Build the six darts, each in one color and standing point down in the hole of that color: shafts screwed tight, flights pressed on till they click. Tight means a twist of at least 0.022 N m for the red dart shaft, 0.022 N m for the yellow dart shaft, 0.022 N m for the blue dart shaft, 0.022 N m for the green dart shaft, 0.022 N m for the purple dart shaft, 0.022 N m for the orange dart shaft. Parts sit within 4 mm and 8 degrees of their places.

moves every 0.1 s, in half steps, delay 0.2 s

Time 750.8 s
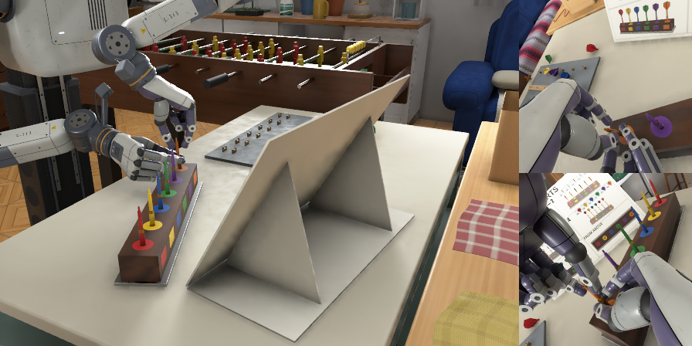C524 R458594485594528518519500402000t515537624i516554626m506544568r490542559l478541554e328593485 L458585485500600500403500477002t515465625i516442626m507456574r490460566l479461559e491508529

Li500505500
Lt500494499i500503499
Lt501490498i501506497m500500497r500500498l500500498
Lt501492498i501502498r500500497
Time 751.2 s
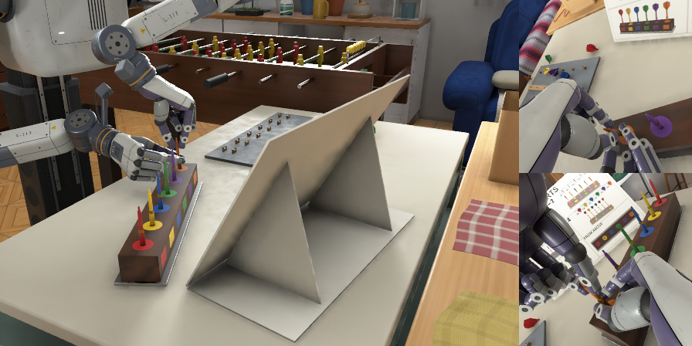C524 R458594485594528518519500402000t515537624i517554626m506544568r490542559l478541554e328593485 L458585485500600500403500477000t515465624i516447626m507456574r490460566l479461559e491508529

L500500500500524500500t501494498m500500497l500500497e503484505
L502500500500568500500m500500497r500500497
L502500500500604500500i500505499m500500497l500500498e530454545
R500500500 L502500502500614500500t500494498i500505498m500500497r500499498l500499498e544472566
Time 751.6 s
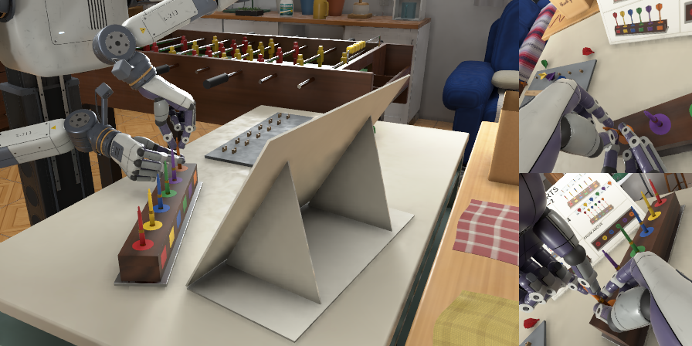C524 R458594485594528518519500402000t515537624i517554626m506544568r490542559l478541554e328593485 L458585485500600500401500489000t515463624i517446625m507456571r490460563l479460557e491507529

L502500502500618500500t500492498i501506498m500500497r500499498l500499498
L502500500500616500500t499491497i501507497m500500497r500499497l500499498
L502500500500618500500t499490497m500500497l500499498
L502500500500616500500t499490497i501508497m500500497r499499497l500499498e534466595
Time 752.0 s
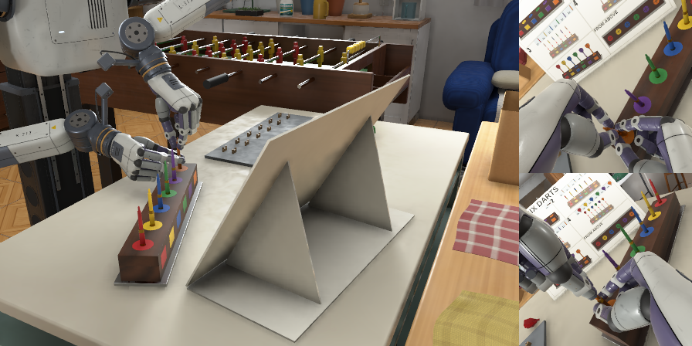C524 R458594485594528518519500402000t515537624i516554626m506544568r490542559l478541554e328593485 L458585485500600501423500564000t516463624i517447625m507456567r491459560l479460554e499500541

L502498502498612500500m500499498l500499498
L502500500498600502500m500499498e499442543
L502500498498590502500r500499499e476420503
L504498497500566502500
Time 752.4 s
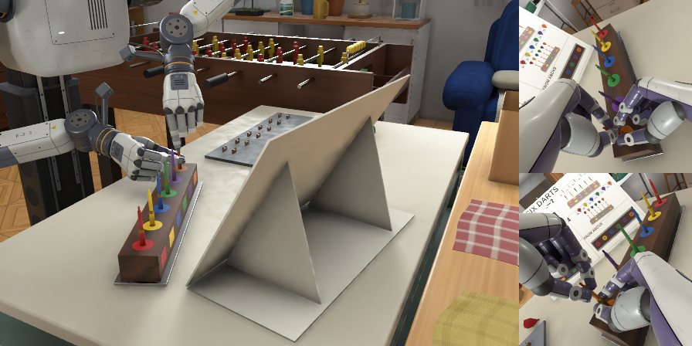C524 R458594485594528518519500402000t515537624i516554626m506544568r490542559l478541554e328593485 L458585485501600500492500600000t516462624i516447625m507455564r490458557l478458552e505494559

L504498497500538500500
Ri501493498m500500499 L504500499500522500500
Rt500506499i501492498 L504500499500518500500
Rt500507498m500501498r500500499l501500499 L504500499500518500500
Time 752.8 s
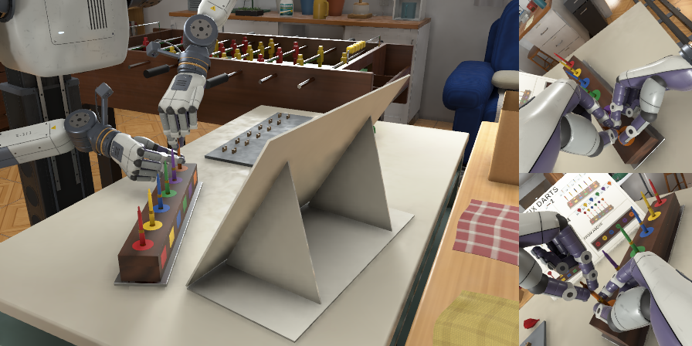C524 R458594485594527518519500402000t515537624i516554626m506544568r490542559l478541554e328593485 L458585485501600500533500594000t516462624i516447625m507455563r490458557l478458551e500480557

L502500498500518500500
Ri501491497 L502500498498518502500
Rm500500499r500501499 L504498497498518500500
L502498498500518500500e485486485
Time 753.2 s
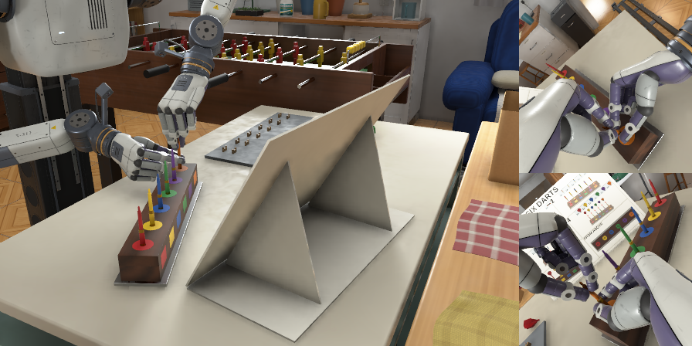C524 R458594485594528518519500402000t515537624i516554626m506545566r490542559l479541553e328593485 L458585485501600500545500589000t515462624i516446625m507455563r490458557l478458551e496475553

Rl500500499 L500498498500520500500e497498495
Rr500500499 L502500500502520500500
L504502501502518500500e504506499
L502500500500538500500
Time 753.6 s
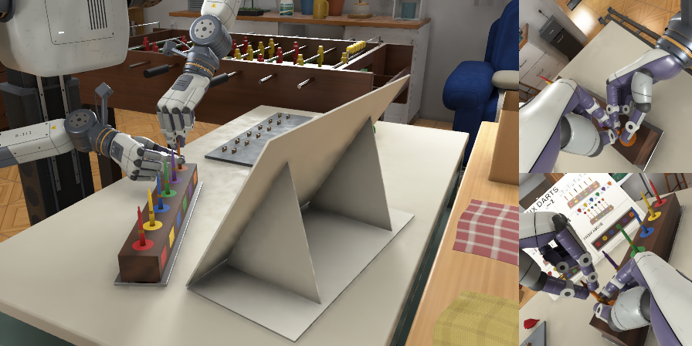C524 R458594485594527518519500402000t515537624i516554626m507545565r490542558l478541552e328593485 L458585484500600499557500582000t515462624i516446625m507455563r490458557l478458551e493473550

L498500498500576500500e512534489
L498500498500606500500e521560483
L500500498502616500500e528586480
L502500500502616500500e523596471
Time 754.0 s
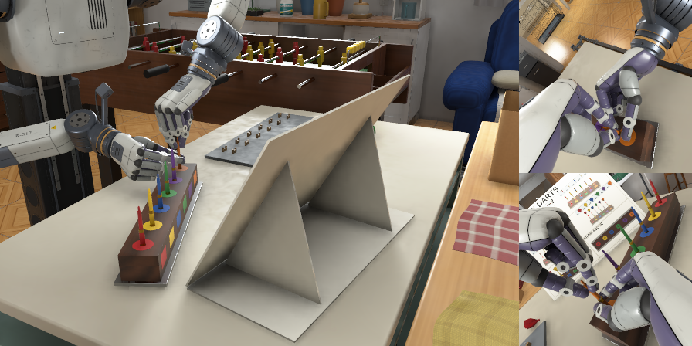C524 R458594485594527518519500402000t515537624i516554626m507545565r490542557l478541552e328593485 L458585485501600499584500554000t515462624i516446625m507455563r490458557l478458551e494476549

L502500500502616500500e510602459
Rt500506498 L502500500500616500500e493592448
L502500498500618500500
L500500498502618500500
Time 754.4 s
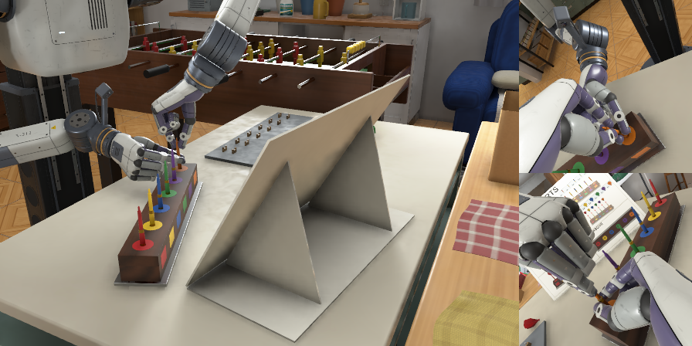C524 R458594485594528518519500402000t515537624i516554626m507545565r490542557l478541552e328593485 L458585485500600500597500475000t515461624i516446625m507455563r490458557l478458551e499494544

L498500498502616498500
L496500501502618500500e453510442
Rt500505498 L498500500502616500500e472536463
Rt500504499i501494498m500500501r500500501l500500501 L498500500502592500500e488542482
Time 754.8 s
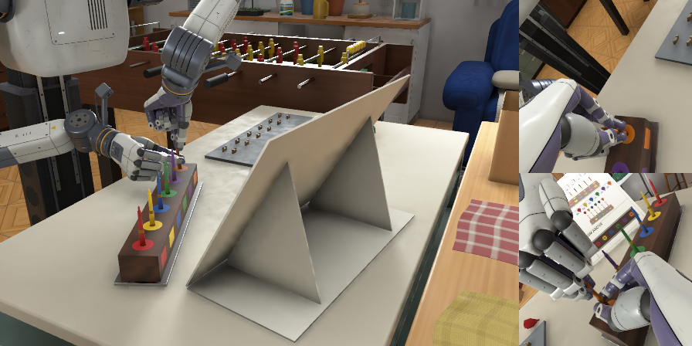C524 R457594485594527519519501402000t515537624i516554626m507545565r490542557l478541552e328593485 L458585485500600499547499412000t515461624i516446625m507455563r490458557l478458551e491502530

Rm500500502r500500502l501500502 L498500500500548500500
hold
Rr500499502 L498498498500502498500t499492498i501507498r500499499l500500499
Rt500505498 Lt500496499i501504499m500500501r500499500l501500500
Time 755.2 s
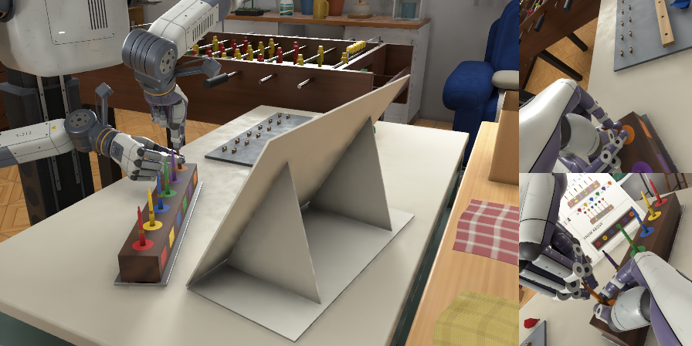C524 R458594485594527519519500402000t515536624i516553626m507544566r490542558l479541553e328593485 L458585485500600500497500400000t515461624i516447625m507455563r490458557l478458551e488508526

Rr500500501 Lt500498499i501502499l501500500
L498500500t501500500i500501500m500500499r500501500l500500501
Rt500505499 Lt500502500i499498500m500500499r500501500
Lt500504500i499496500
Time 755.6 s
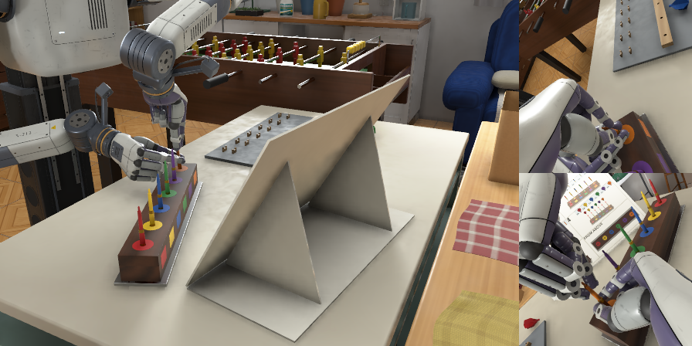C524 R458594485594528518519500402000t515537624i516554626m506544567r490541560l479541554e328593485 L458585485501600500497500400000t515462624i517446625m507455563r490457556l478458551e487508525

hold
hold
Li500498500m500500502r500501502l500500501
Lt500501500i500498500m500503504r500500504l501502503
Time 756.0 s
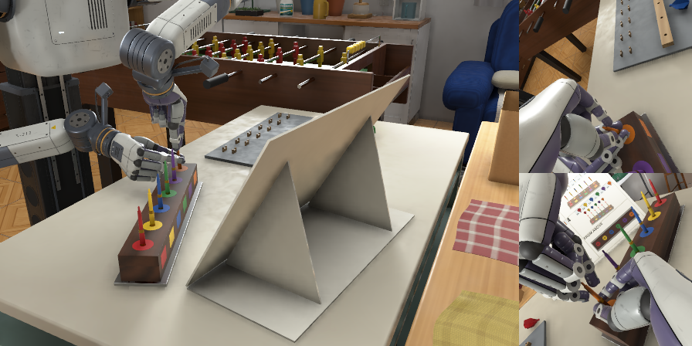C524 R458594485594528518519500402000t515537624i516554626m506544567r490541560l479541554e328593485 L458585485501600500497500400002t515465624i516442625m507455563r490458557l478458552e488508525

Lm500500505r500501503l501503504e498494498
Lm500502506r500501506l501502505e486464491
Lm499500507r500501505l500500503e474444483
Ll500499503e468436482
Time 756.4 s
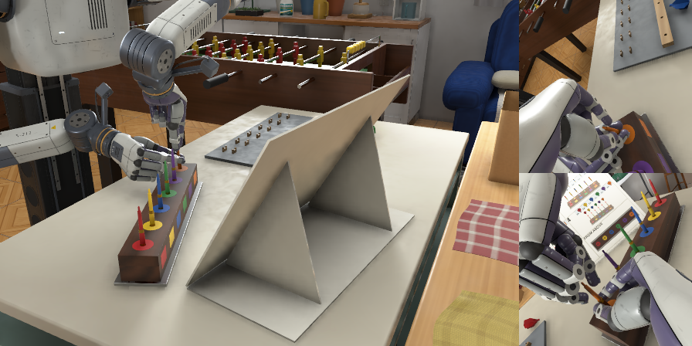C524 R458594485594528518519500402000t515537624i516554626m506544567r490541560l479541554e328593485 L458585485501600500497500400003t515466624i516440625m507456567r490459560l478461555e487507525

Lm499499503r500500502l500500502e463442481
L500500500500488502500i499499500m500499502r500500502e478462490
L500500498500446502500e526520519
L502500498500406500500e560550545
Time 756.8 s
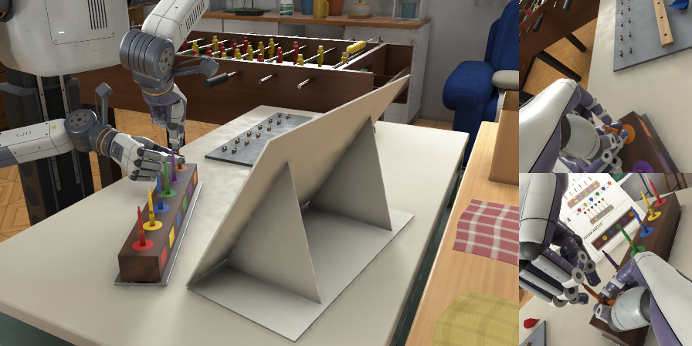C524 R457594485594527518519500402000t515537624i516554626m506544567r490541560l479541554e328593485 L458585485501600500497500400003t515466624i516440625m506457573r490460565l478460559e481495522

Rt500507498i501493498r500500499 L506502501500386500500e563532556
Rt500506498i501494498 L502500500498384500500
Rt500507498i501493498 L500498500498382500500
Rt500505498i501494498 L500500500498382500500
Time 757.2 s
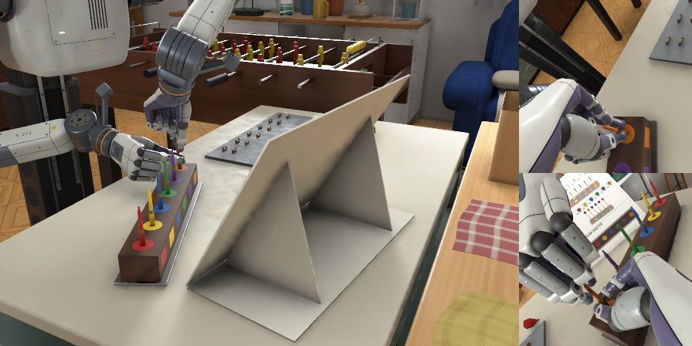C524 R458594485594528518519500402000t515537624i516553626m506544567r490541559l479541554e327593485 L458585485501600500558500419004t515466624i515439625m506456574r490460566l478461559e489500528

L502500500498382502500e548480582
L502500500498384502500
L502498500498384500500
L500498502498384500500
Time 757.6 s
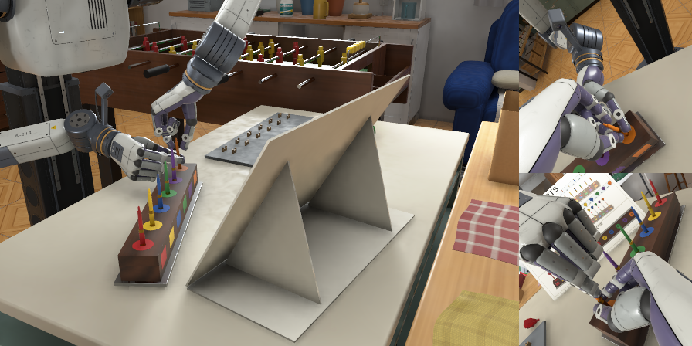C524 R458594485594528519519500402000t515536624i516553626m506545567r490541559l479541554e328593485 L458585484501600500599499489004t515466624i515439625m506456574r490460566l478461559e499498543

L498498500498382500500
L498498500498396500500
L500498502498432500500
L502500502498466500500
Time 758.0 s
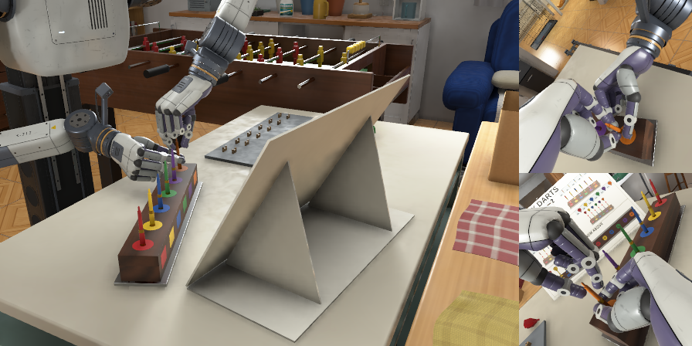C524 R458594485594528518519500402000t515536624i516553626m506545567r490541559l479541554e328593485 L458585484500600501576499565004t515466624i515439625m506456574r490460566l478461559e501486555

L502502500500484500500
L500500500500486498500
L498500500500486498500
L498500500500486500500
